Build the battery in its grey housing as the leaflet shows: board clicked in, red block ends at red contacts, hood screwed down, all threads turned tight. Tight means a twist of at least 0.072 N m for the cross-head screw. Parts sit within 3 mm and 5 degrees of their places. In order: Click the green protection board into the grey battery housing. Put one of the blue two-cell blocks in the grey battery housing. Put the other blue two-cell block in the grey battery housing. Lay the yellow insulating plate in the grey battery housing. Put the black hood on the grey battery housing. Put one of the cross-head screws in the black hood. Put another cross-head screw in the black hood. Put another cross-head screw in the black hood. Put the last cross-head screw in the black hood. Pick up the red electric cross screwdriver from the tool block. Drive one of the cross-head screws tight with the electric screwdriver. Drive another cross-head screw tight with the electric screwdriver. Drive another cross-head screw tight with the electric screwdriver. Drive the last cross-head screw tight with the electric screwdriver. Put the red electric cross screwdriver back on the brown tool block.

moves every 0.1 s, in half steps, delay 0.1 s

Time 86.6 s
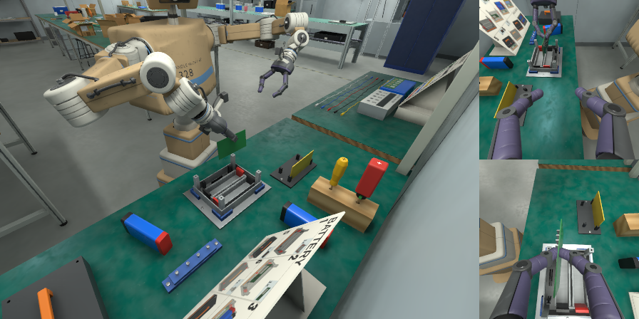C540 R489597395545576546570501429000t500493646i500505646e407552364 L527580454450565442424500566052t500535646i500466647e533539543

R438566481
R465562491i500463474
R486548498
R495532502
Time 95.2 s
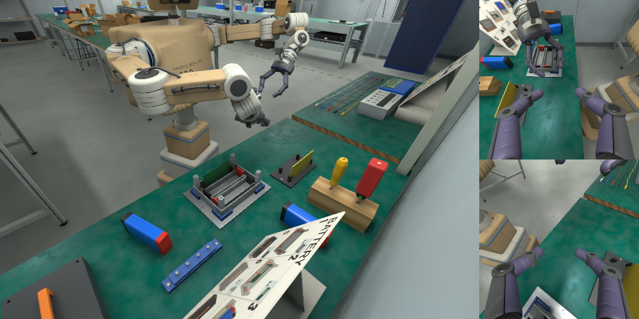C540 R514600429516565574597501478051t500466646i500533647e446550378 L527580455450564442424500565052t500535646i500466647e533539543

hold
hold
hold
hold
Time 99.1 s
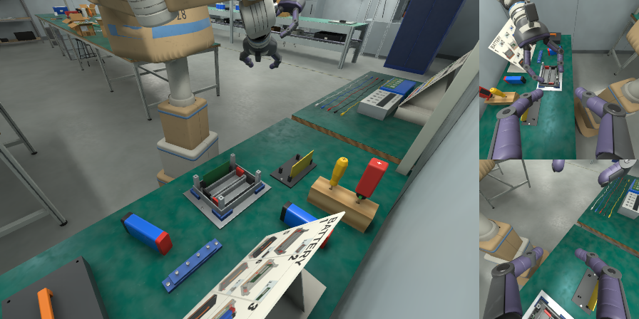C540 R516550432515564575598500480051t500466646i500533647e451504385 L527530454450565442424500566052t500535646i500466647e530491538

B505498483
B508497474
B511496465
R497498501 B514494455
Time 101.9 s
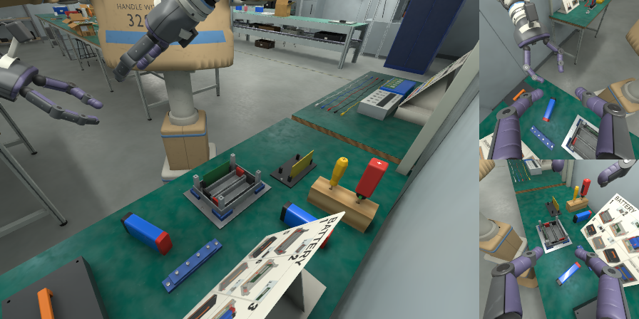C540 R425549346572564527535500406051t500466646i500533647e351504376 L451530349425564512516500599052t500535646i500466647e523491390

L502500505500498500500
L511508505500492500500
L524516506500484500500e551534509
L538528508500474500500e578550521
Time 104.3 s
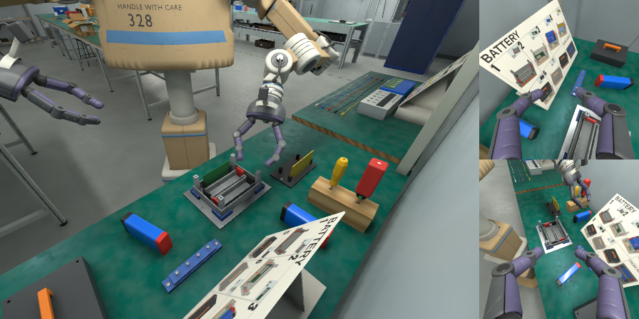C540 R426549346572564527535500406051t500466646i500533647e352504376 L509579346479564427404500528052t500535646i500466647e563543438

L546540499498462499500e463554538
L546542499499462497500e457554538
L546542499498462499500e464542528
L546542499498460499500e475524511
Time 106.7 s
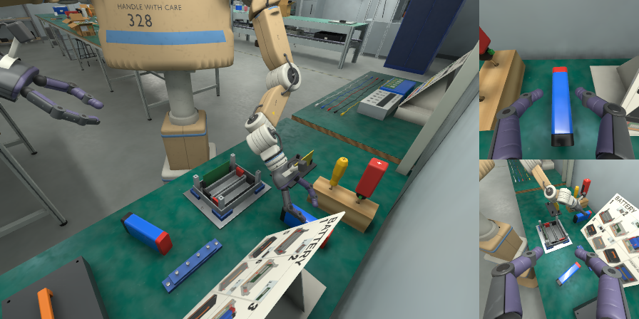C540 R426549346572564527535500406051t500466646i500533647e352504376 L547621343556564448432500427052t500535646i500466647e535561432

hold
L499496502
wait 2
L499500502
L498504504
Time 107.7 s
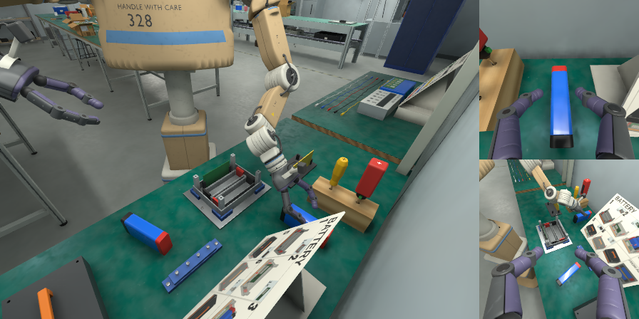C540 R426549346572564527535500406051t500466646i500533647e352504376 L547623343556564448432500427052t500535646i500466647e534561431

L501514503
L499518502t500497500i500502500
L498516504t500494500i500505500
L498512504
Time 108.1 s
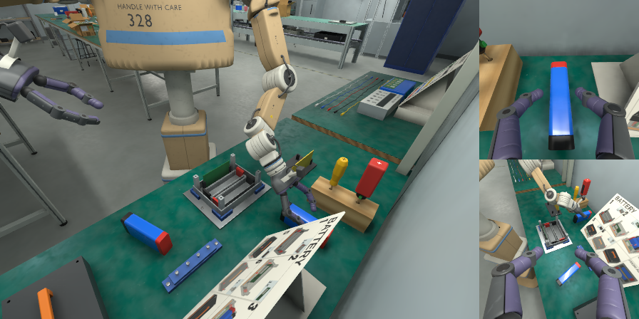C540 R426549346572564527535500406051t500466646i500533647e352504376 L547627343556564448432500427051t500534646i500466647e531562431

L501506503t500494500i500505500
Lt500494500i500505500
Lt500494500i500505500
Lt500494500i500505500
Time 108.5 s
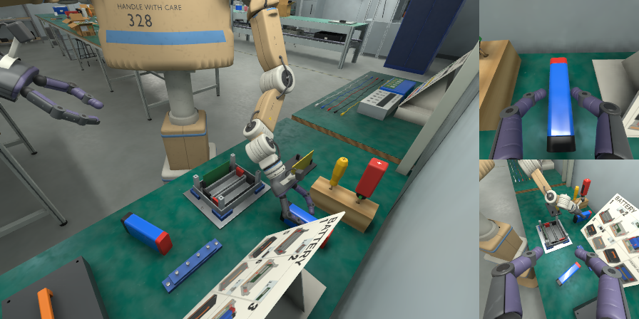C540 R426549346572564527535500406051t500466646i500533647e352504376 L547629343556564448432500427038t500526646i500472647e530562431

Lt500500499i500505500
L500498504t500497499i500502499
Lt500485495i500519494
Lt500473489i500533485
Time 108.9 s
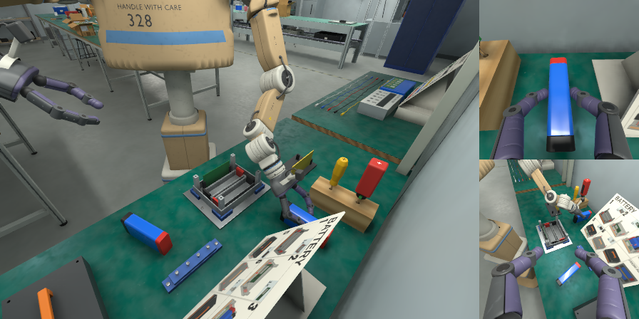C540 R426549346572564527535500406051t500466646i500533647e352504376 L547629343556564448432500427033t500525646i500476647e530562431

Lt500468485i500541478
hold
Li500541478
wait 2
L498492504
L498486504
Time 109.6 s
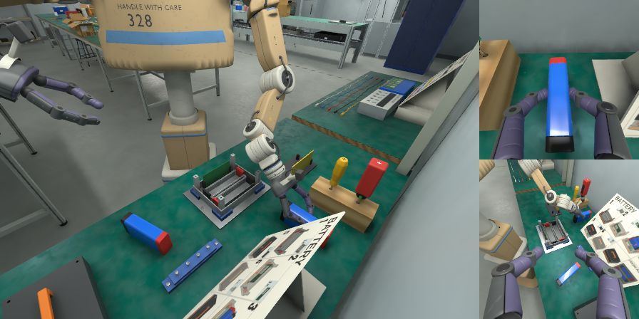C540 R426549346572564527535500406051t500466646i500533647e352504376 L547629343556564448432500427028t500522646i500477646e530562431

L499472502
L500458500
L501448503500508500500
L498436505500520500500
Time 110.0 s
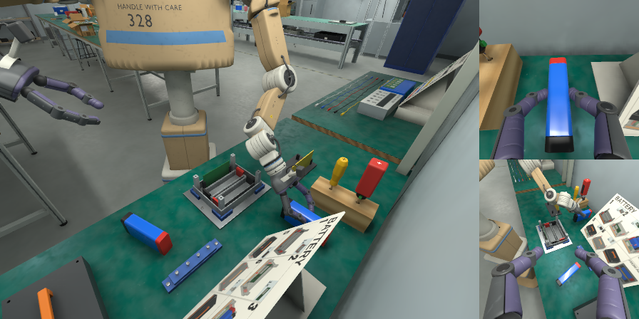C540 R426549346572564527535500406051t500466646i500533647e352504376 L547625343556564448432500427028t500521646i500477646e532562432

L496432509498528499500
L491434509498534499500
L485436515500536500500e556482547
L479438519500538500500e552482547
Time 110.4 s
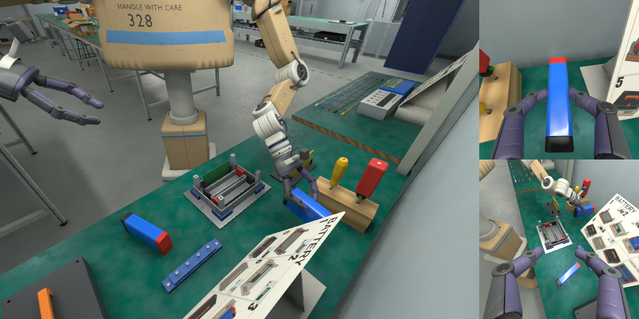C540 R426549346572564527535500406051t500466646i500533647e352504376 L546612344545565438419500442028t500521646i500477646e545560440

L471446522498538499500e543484547
L465452526498538499500e535484544
L458460530498538499500e531482538
L455470533499538502500e529480533
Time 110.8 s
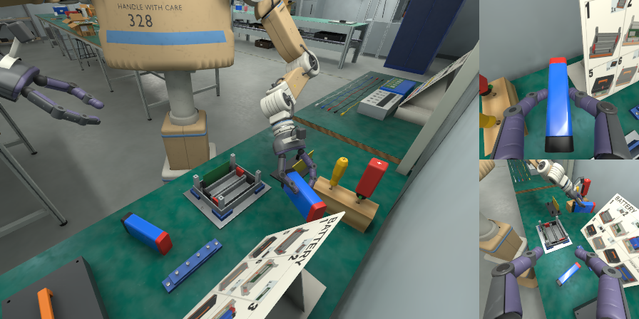C540 R426549346572564527535500406051t500466646i500533647e352504376 L539601348526564428406501466028t500521646i500477646e555555451

L450476535499538502500e527478527
L450482535500538500500e526476520
L449486536500538500500e527474514
L447490536499538502500e524474510
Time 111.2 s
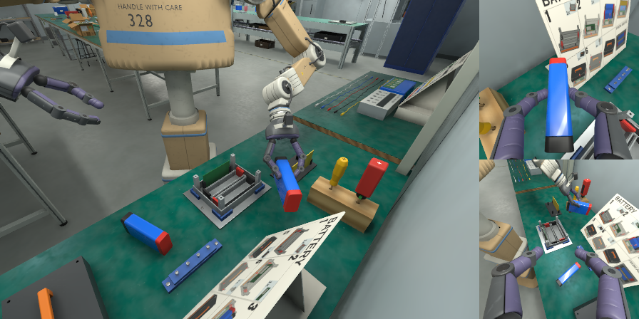C540 R426549346572564527535500406051t500466646i500533647e352504376 L529597355505564424400501494028t500521646i500477646e561551458

L449494536499538502500e521476507
L449496536500538500500e519476502
L447496536500538500500
L448496534500538500500
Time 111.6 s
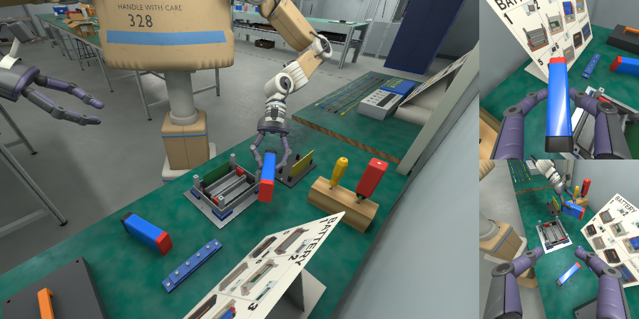C540 R426549346572564527535500406051t500466646i500533647e352504376 L518596362484564425402500521028t500521646i500477646e566545460

L450498535500538500500
L450502535500538500500
L451506533499538502500
L453510532499538502500
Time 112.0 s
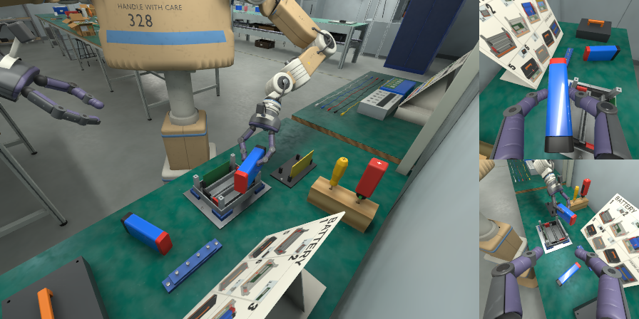C540 R426549346572564527535500406051t500466646i500533647e352504376 L506597370464564433412501548028t500521646i500477646e568542460

L463518525500534500500
L475524517500528500500
L487520510500518500500
L495514507500508500500
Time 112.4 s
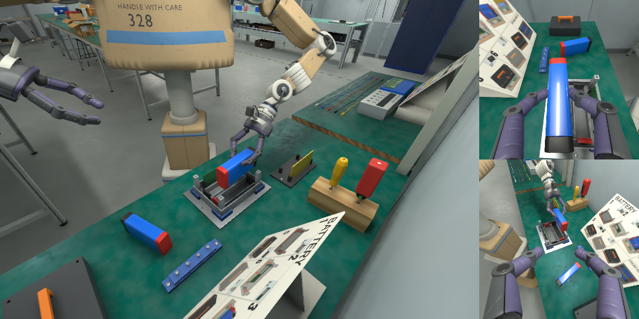C540 R426549346572564527535500406051t500466646i500533647e352504376 L498602375448564444427500568028t500521646i500477646e568543458

L498506504
hold
hold
hold
hold
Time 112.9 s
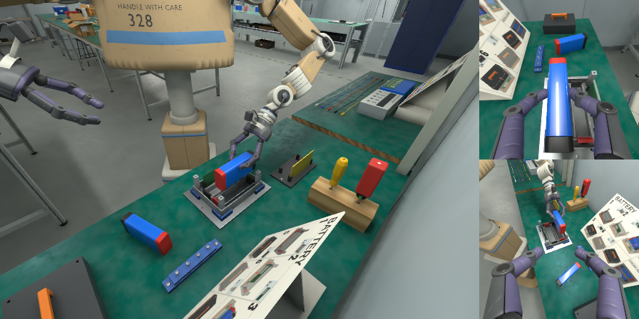C540 R426549346572564527535500406051t500466646i500533647e352504376 L497605375446564446430500571028t500521646i500477646e567544457

hold
Lt500471486i500542477
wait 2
L496498505
L493502506498498499500
L493504506
L497508503498500499500
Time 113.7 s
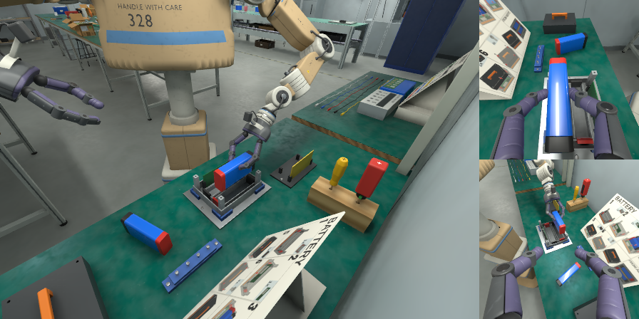C540 R426549346572564527535500406051t500466646i500533647e352504376 L497606376446564445429501570028t500521646i500477646e566545458

L499518502
L499528502
L498532504
L498536504
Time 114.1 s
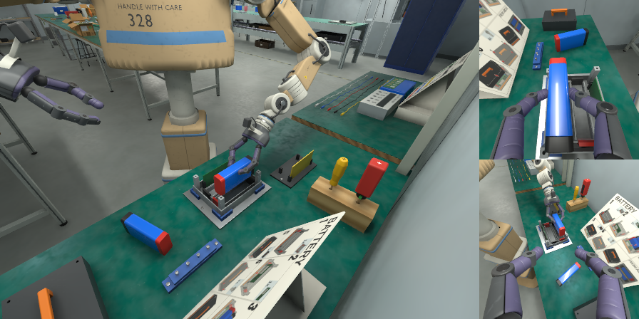C540 R426549346572564527535500406051t500466646i500533647e352504376 L496611375446564445429501571028t500521646i500477646e564547458

L498538504
L498536504
L498534504
L499532502
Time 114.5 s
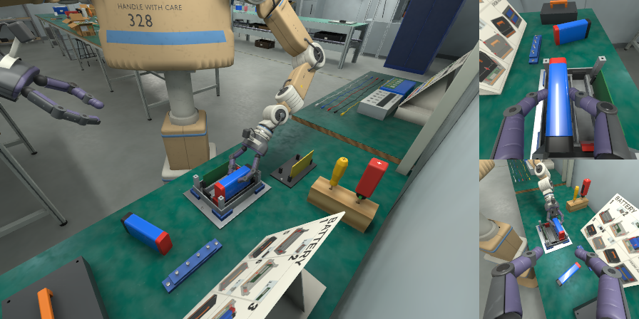C540 R426549346572564527535500406051t500466646i500533647e352504376 L496621376446564445429501571028t500521646i500477646e561551458

L499522502
L501510503
L500502504
L498498504
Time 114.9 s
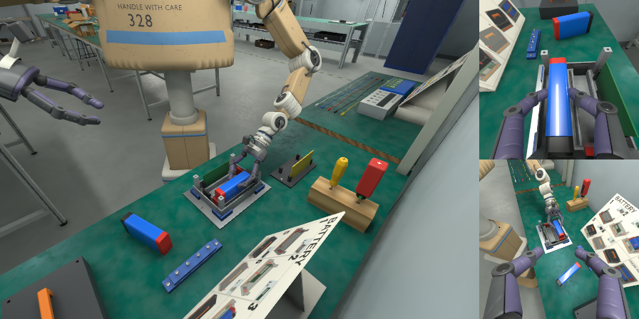C540 R426549346572564527535500406051t500466646i500533647e352504376 L496626376446564445429501571028t500521646i500477646e558554458

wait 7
L497498501t500485494i500523491
Lt500499500i500501500
Lt500502500i500498500
Lt500504500i500496500
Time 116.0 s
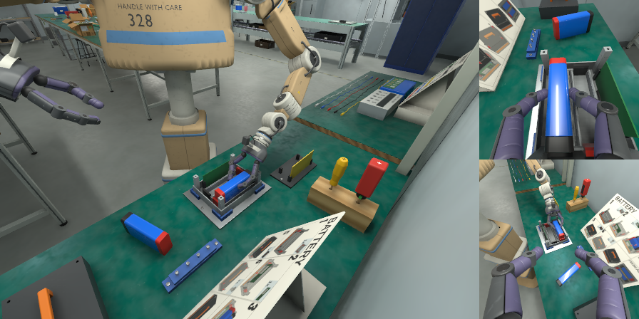C540 R426549346572564527535500406051t500466646i500533647e352504376 L496626376446564445429502571031t500523646i500475646e558554458

hold
hold
Lt500502500i500501500
Li500501500
hold
Li500499500
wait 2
R500516500498508504500 L501488503
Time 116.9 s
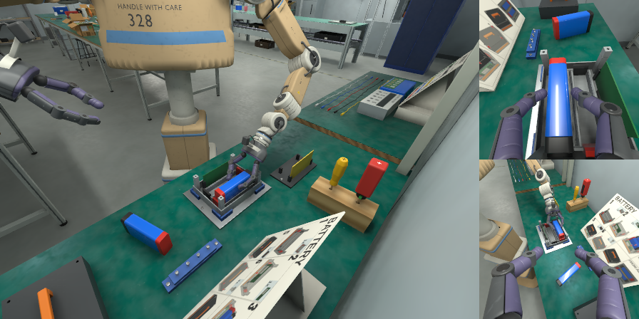C540 R426549346572564527535500406051t500466646i500533647e352504376 L496626376446564445429501571038t500527646i500473646e558554458

R503540497498516505500e477528507 L501476503t500494500i500506500
R508564492496526509500e468538512 L498462504500502500500t500498500i500504500
R509584489497532512500e476548516 L501450503500504500500t500488497i500518495
R510594487497536512500 L512440503500512500500t500495500i500505500
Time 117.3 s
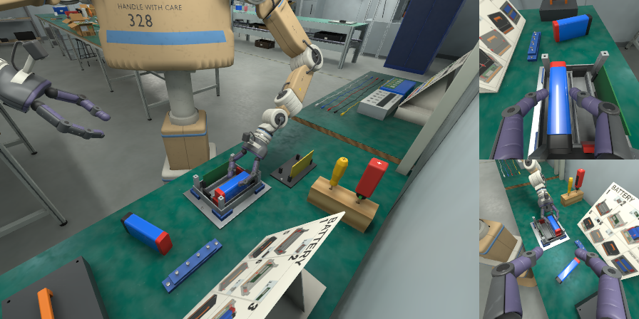C540 R427558345571568518525500403051t500466646i500534647e348509378 L496622376446564445430501571032t500524646i500476646e560552458

R513596486498536514500 L526434505502522501500i500503501
R513594486498536514500 L543428506502526501500t500500501i500500501
R513596486498536514500 L555424509501530503500t500488495i500518493e549426478
R513598486500538515500 L564422513499532502500t500500501i500501500
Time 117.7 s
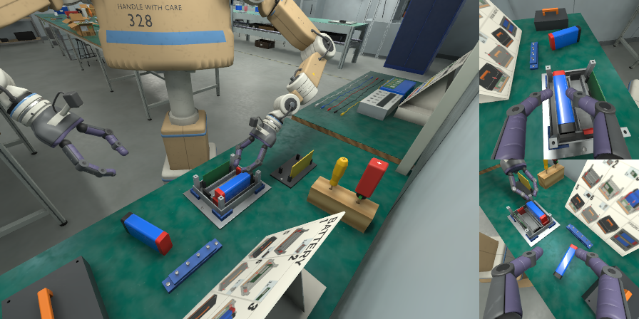C540 R430580341566575500499501400051t500466646i500534647e347521381 L502608377440564453439501579020t500519646i500482646e568542456

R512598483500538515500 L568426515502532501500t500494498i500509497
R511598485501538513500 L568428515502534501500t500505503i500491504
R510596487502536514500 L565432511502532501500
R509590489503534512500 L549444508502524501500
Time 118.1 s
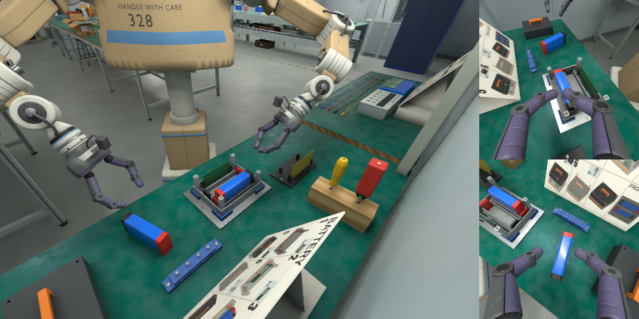C540 R433601337555582485472501404051t500466646i500534647e354532383 L516593380430564469459501591006t500513644i500490644e577527453

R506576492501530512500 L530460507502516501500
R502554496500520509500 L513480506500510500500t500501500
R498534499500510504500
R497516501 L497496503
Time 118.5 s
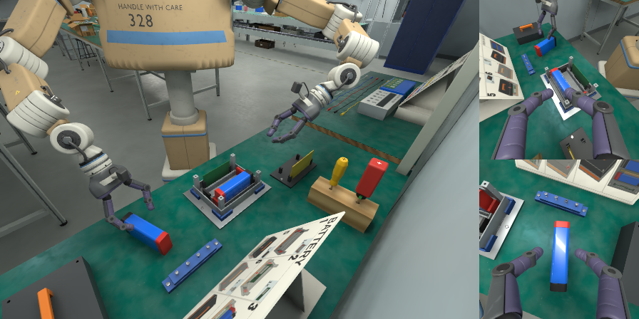C540 R434618334545586477453500411051t500466646i500534647e364539386 L524584381427565478471500596017t500517646i500483647e578522450

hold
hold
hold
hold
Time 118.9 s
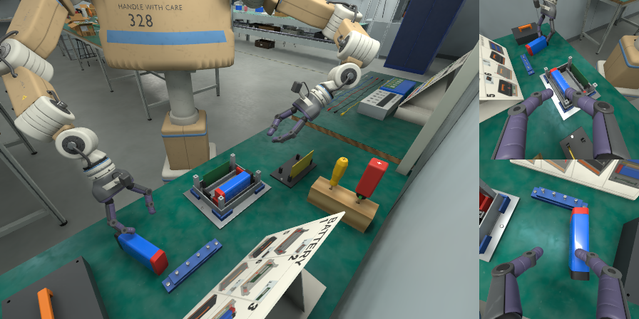C540 R434621334544587476452500412051t500466646i500534647e366540386 L524584381427564479472500596018t500518646i500483647e578522450

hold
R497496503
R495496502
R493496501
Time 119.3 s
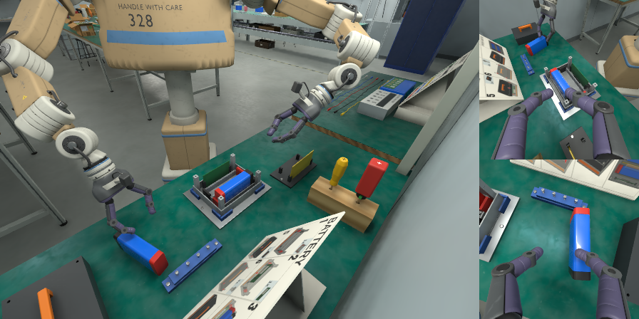C540 R434621334544587476452500412051t500466646i500534647e365540386 L524584381427564479472500596018t500518646i500483647e578522450

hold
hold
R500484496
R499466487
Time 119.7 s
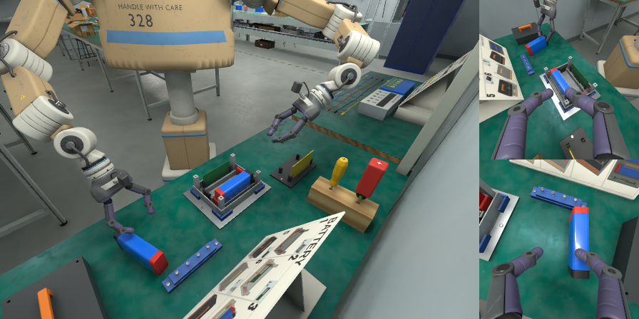C540 R434621334544587476452500412051t500466646i500534647e365540386 L524584381427564479472500596018t500518646i500483647e578522450

R498444475500502500500
R496426465
R496418459500502500500e515446472
R498418460e519442471
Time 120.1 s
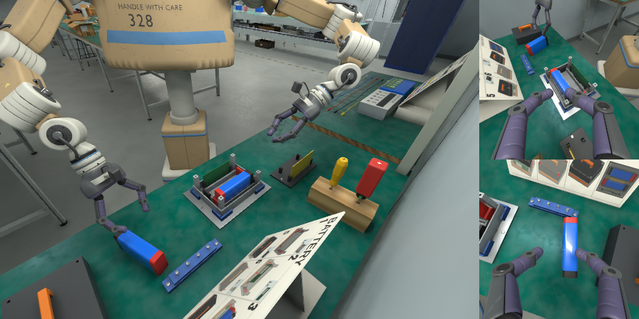C540 R434610328543587476451500413051t500466646i500534647e365535383 L524584381427564479472500596018t500518646i500483647e578522450

R498436471
R497458483
R497476492
R497492501
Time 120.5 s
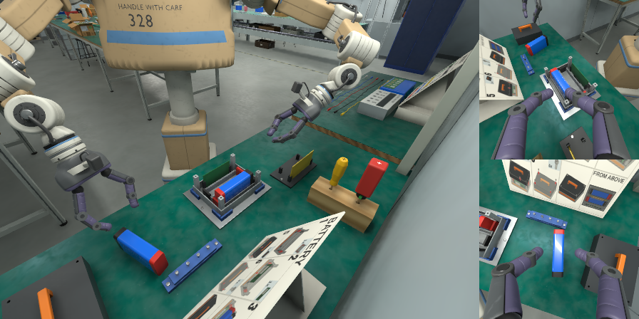C540 R434597321543587475451500413051t500466646i500534647e368525379 L524584381427564479472500596018t500518646i500483647e578522450

hold
hold
R498500504e508508501 L497502501
R498514504e510532507 L497514501e494528493
